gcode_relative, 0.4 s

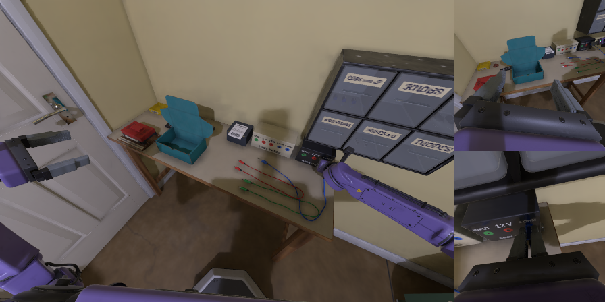R 589 -412 847, 75 -32 -58, -39 -92 0, 13. L 386 433 1097, 81 -49 -32, -58 -77 -28, 94. Base. Camera 127 6 1387, 69 4 -72, 6 -100 0

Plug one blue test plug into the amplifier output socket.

T1 G91 G1 X-1.7 Y0.7 Z0.0 A0.0 B0.0 C0.0 S0.2
